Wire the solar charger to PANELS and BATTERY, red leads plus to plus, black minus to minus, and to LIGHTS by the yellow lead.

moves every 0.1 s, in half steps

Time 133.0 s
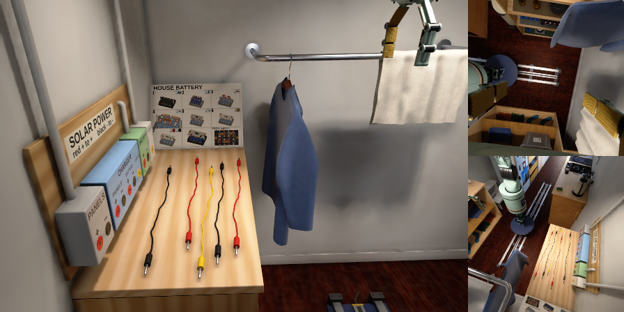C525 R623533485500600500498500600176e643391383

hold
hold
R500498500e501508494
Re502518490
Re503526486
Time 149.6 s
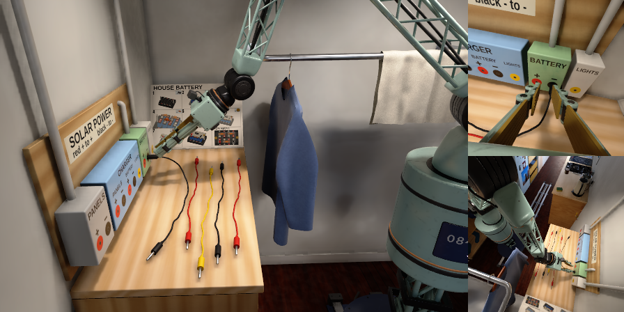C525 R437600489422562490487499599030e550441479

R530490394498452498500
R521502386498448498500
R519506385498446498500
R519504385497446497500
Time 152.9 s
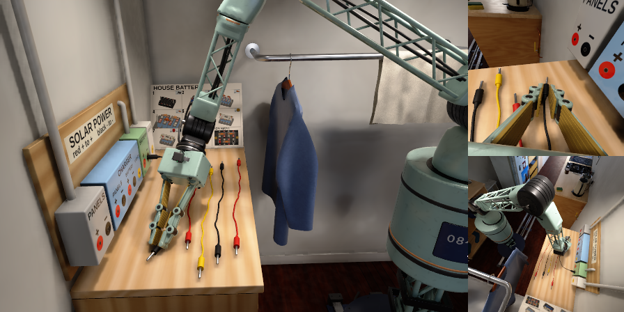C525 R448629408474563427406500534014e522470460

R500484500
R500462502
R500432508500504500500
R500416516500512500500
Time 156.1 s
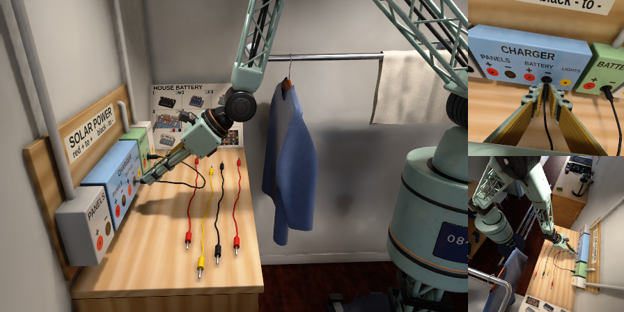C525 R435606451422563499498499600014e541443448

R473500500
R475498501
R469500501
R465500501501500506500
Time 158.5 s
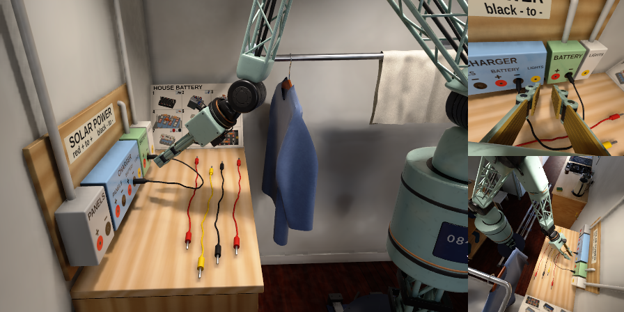C525 R443599469426562527535501594030e548436444

R526502579502556498500
R523502581502558498500
R525502581502558498500
R525504581502558498500
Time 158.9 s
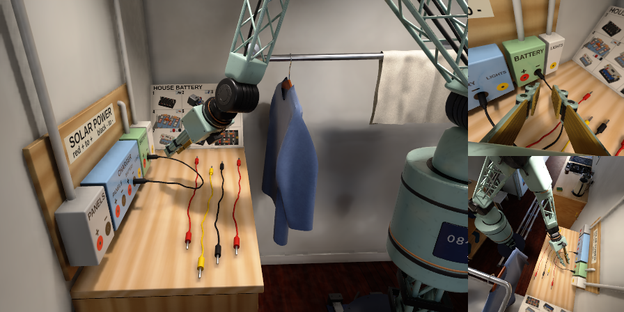C525 R448600486442563551567502574030e546438441

R527504584502558498500
R527504584505558497500
R527504584505558497500
R527508584502560498500
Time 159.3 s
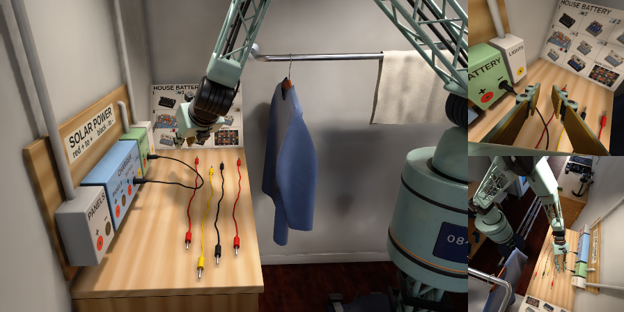C525 R454600503467563570590501543030e541443441

R527516584502558500500
R526530586502556498500
R521550572502546498500
R512568550502528498500
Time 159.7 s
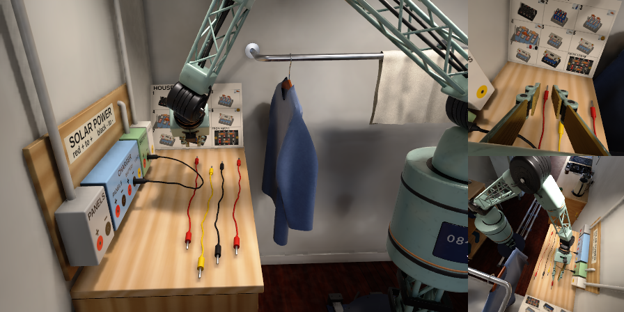C525 R458608519493564577600500508030e531454448

R505570526504512501500
R501558513
R499540506
hold
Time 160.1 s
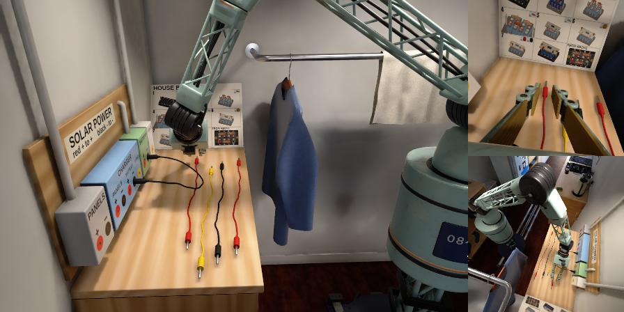C525 R459618521496562578600500505030e524464450

hold
hold
R500500500
R499506504
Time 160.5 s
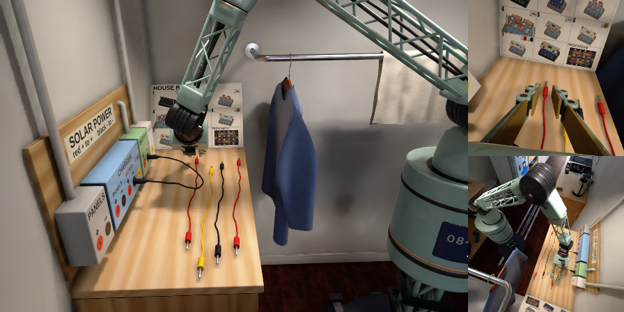C525 R459618521495563578600500506030e524465450

R500516510498500500500
R500528518
R500540527
R498544526
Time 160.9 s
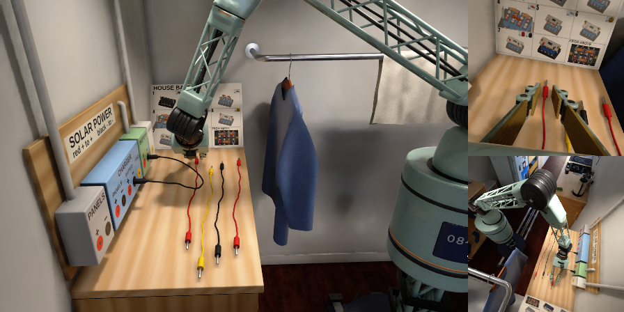C525 R459625526496563577600500505030e522468453

R500536520500500500500
R500520510
hold
hold
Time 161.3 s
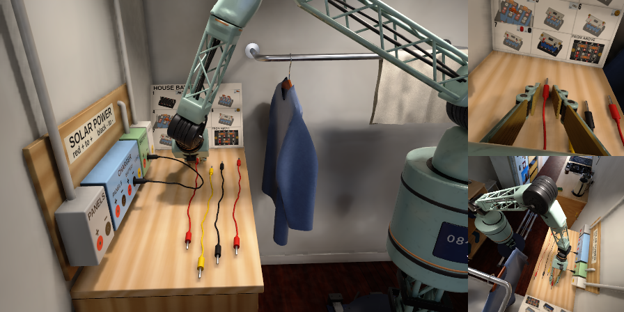C525 R458629528496563577600500505030e519472455

hold
R500500500498500500469
hold
hold
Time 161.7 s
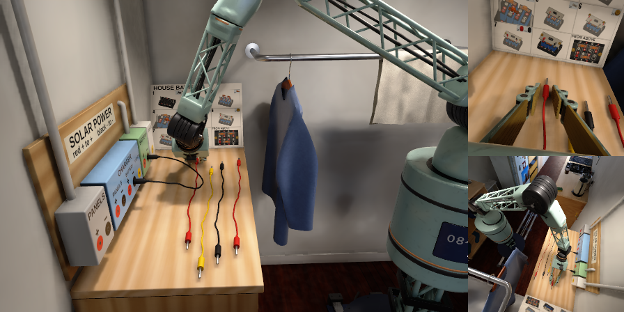C525 R458629528496564577600500505025e520472455

hold
hold
hold
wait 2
R500480500
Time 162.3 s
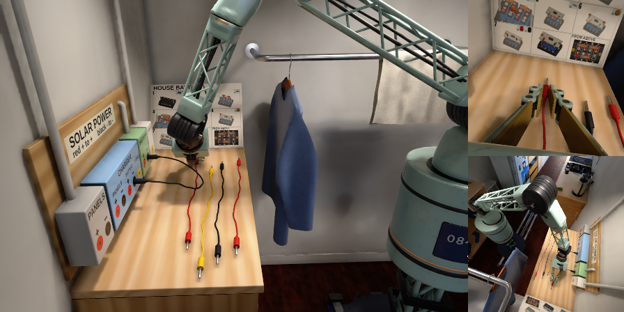C525 R458629528496564577600500505014e520472455

R502458498500498500500
R506428489500492500500
R513414480500482500500
R522426466500466500500
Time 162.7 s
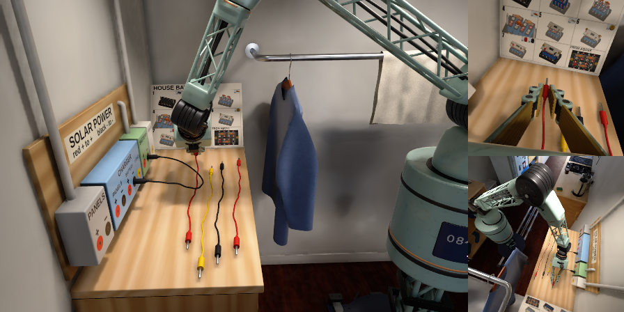C525 R459616526491563577599500512014e527460453

R530452455500454500500
R531476452500452500500
R527486451500454500500
R522492454498456498500
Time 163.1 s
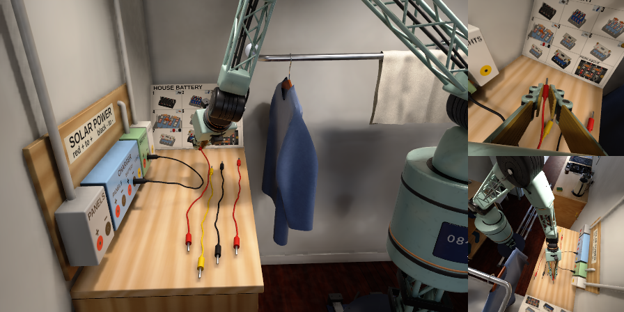C525 R465608516465562570590501544014e539446452

R514494454498456498500
R508492455498454500500
R499492451498452500500
R487490448498448500500
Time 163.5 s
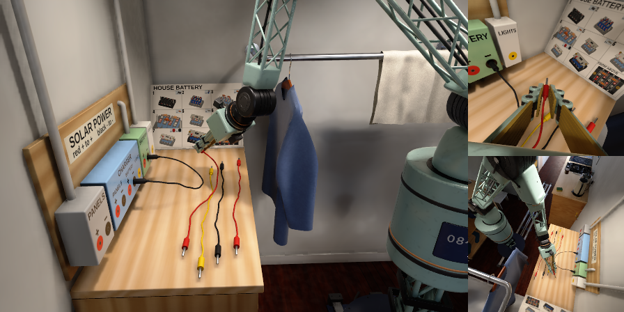C525 R468607506445563555571500571014e545440454

R475490447498446500500
R465492447496446501500
R455492445496444501500
R446490447498444502500
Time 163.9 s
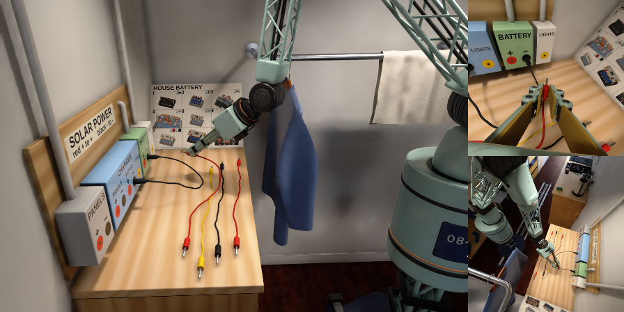C525 R462605494429563532541499591014e549437461

R440488448498444502500
R434492448496446501500
R432496454496450501500
R441506473498466502500
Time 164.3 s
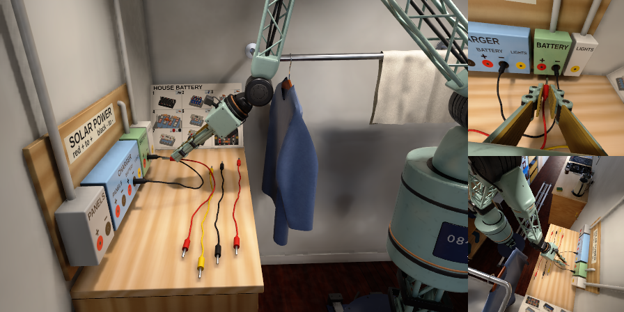C525 R449604483423564505506500600014e550438468

R453512492497482503500
R471510502
R485504505
hold
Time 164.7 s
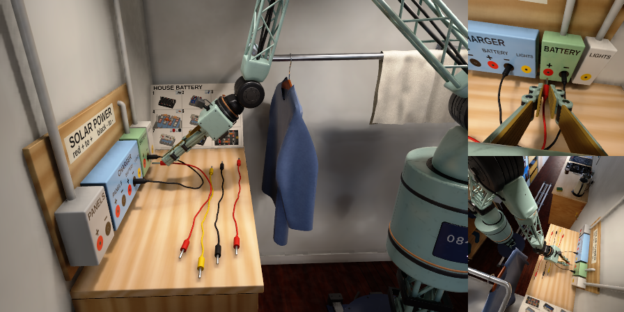C525 R443606482422563498498501600014e547441471

R498498502
hold
hold
R485500501502500498500
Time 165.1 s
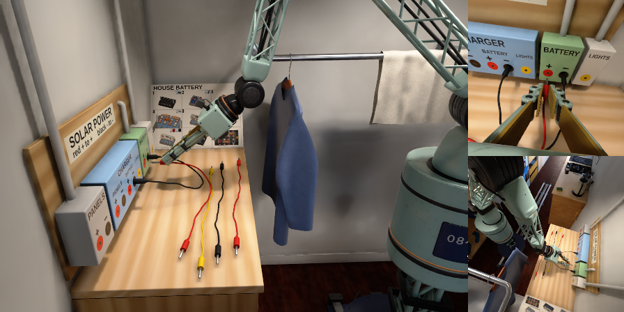C525 R443605482422563498498501600014e547441471

R471502502502498498500
R467502501502498498500
R473500500
R478498499
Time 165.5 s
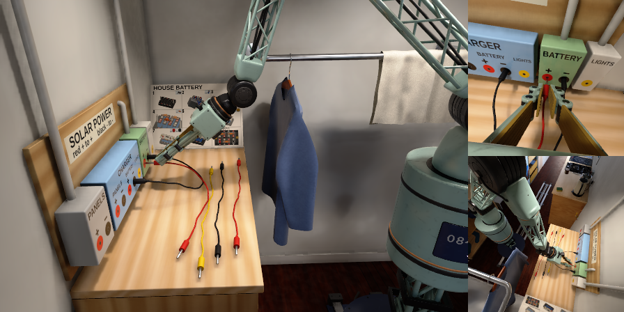C525 R437605482423563498497500600014e546443471

R479500502
R479500502
R479500502500500502500
R477500501
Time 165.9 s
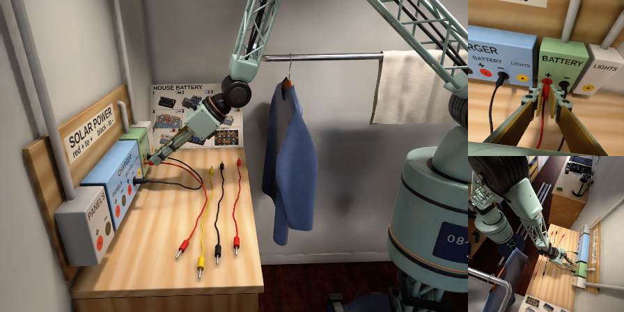C525 R433606482423564498497500600014e544444470

R477500501501502504500
R475498501
R473498500
R475498501
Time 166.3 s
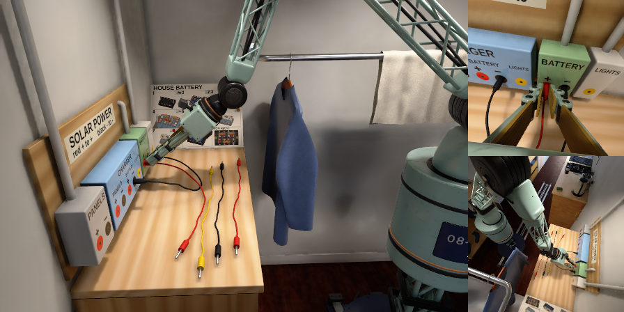C525 R430606482423563499498499600014e543445469

R480498500499500504500
R479498502
hold
hold
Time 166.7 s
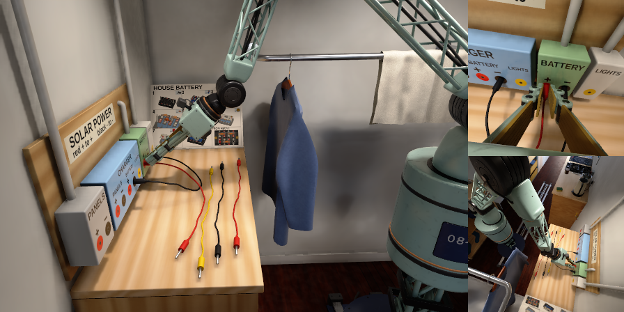C525 R430606482423564498498500600014e543445470

R490500500501500504500
R496500501502500502516
R498500500
R498500500500500502500
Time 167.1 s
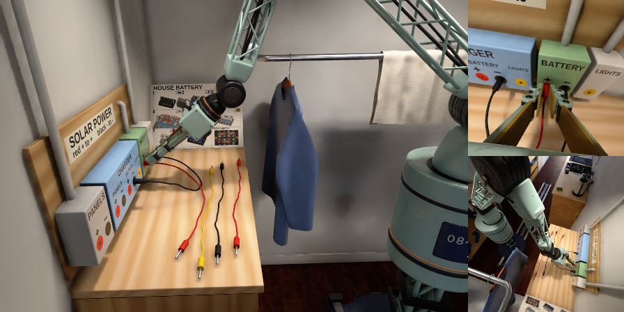C525 R430606482423564499498499600014e543445469

hold
hold
hold
R504498501
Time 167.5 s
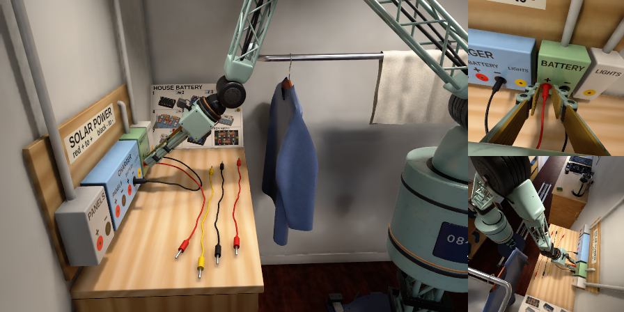C525 R429606482423563498498500600030e543445469

R514488501
R529476496500498500500
R548468478500486500500
R559468454500474500500
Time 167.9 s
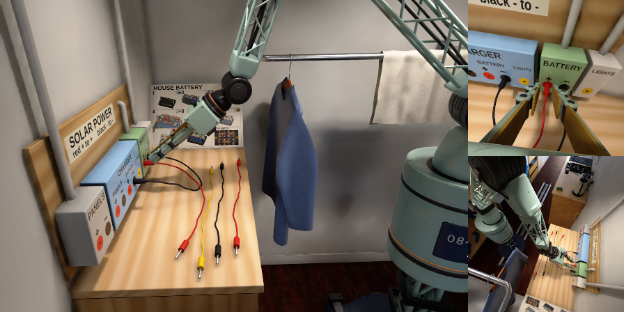C525 R435601480423563496494499600030e548441470

R558480431500460498500
R552492413498450498500
R543502407498446498500
R543504405497444497500
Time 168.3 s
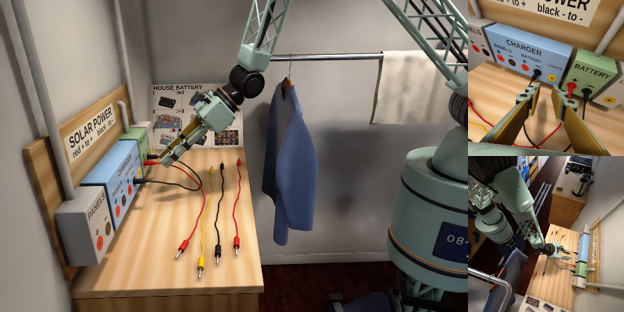C525 R446599464427564474465498594030e552437471

R543504405497442497500
R541508407497442497500
R541506405497442497500
R541506405498442498500
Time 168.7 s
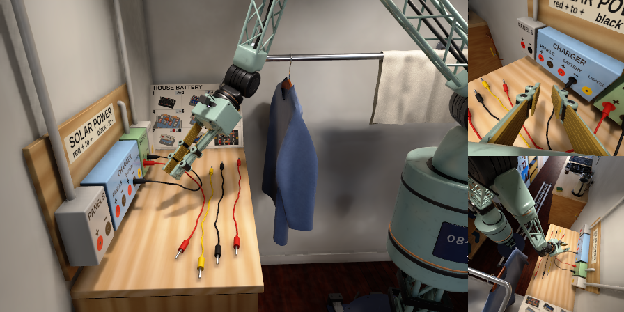C525 R455599445443565450433499574030e551438472

R543508407498444498500
R543510407498444498500
R539526406497446497500
R534544411497450497500
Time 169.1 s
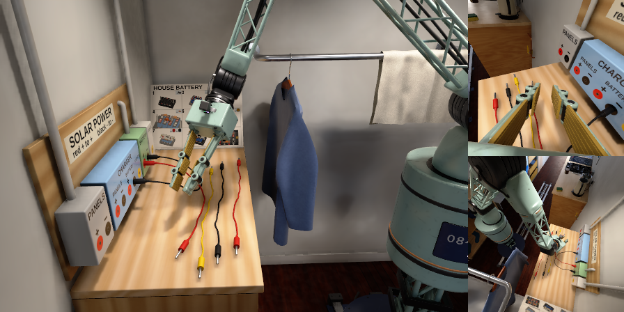C525 R463602426466566433411499545030e546442468

R522562435496466499500
R508572463498482500500
R503564486
R497550493
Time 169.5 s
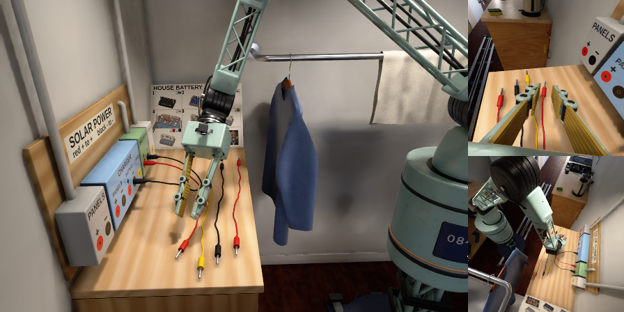C525 R466615416478565428404500529030e535453466

R499524496
R500508500
R500500500
hold
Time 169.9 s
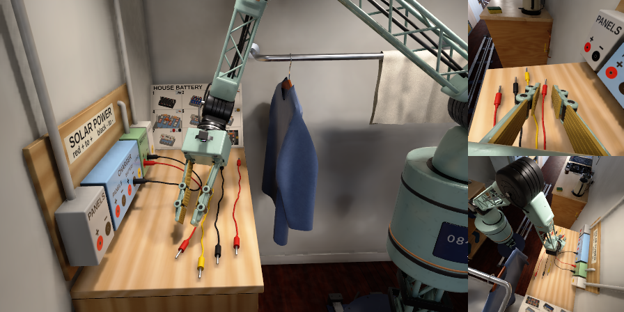C525 R466618416478565427404500530030e533456466

R500502498
R500512492
R498524483
R493542474
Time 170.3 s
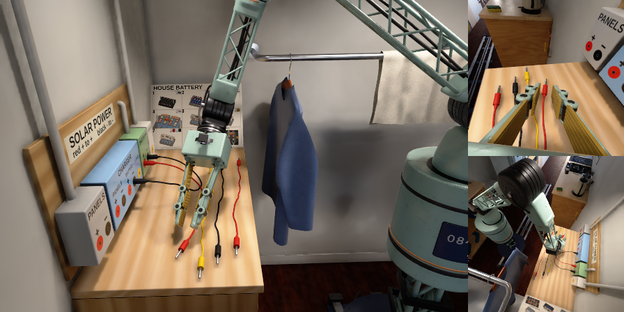C525 R466621414478565428404500529030e531457465

R494548472
R495544476
R496528483498500502470
R499512494
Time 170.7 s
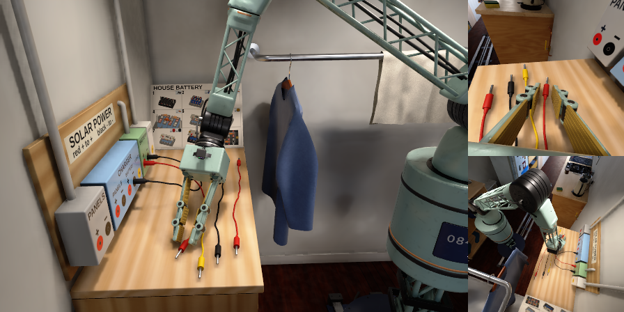C525 R465629409478565427404500529030e526464463

R498504500
R500502500502502500500
hold
hold
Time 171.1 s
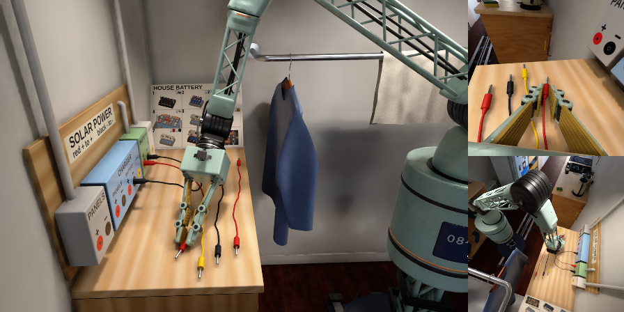C525 R465629409477565427405500530014e526464463

R500498500
R500484500
R500462500
R497432505500506500500
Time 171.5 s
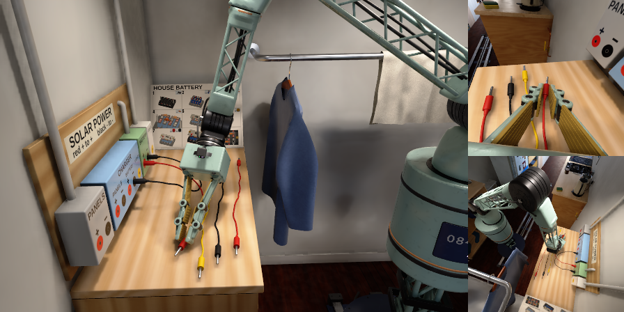C525 R465626409477565427405499530014e528462462

R493414513500514500500
R486422526500530500500
R480446536498546500500
R476472542498554500500
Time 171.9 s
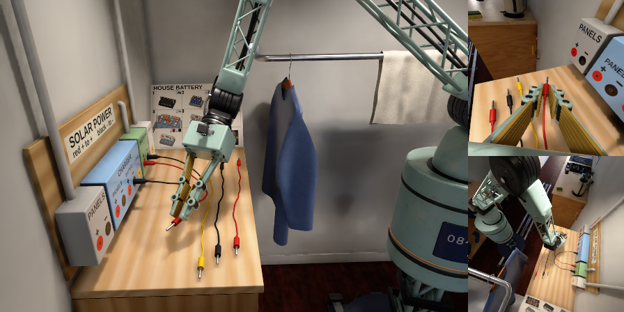C525 R462611414463565433413500549014e539448461

R478484542500556502500
R478490542500554500500
R478490542502554500500
R478490542502554500500
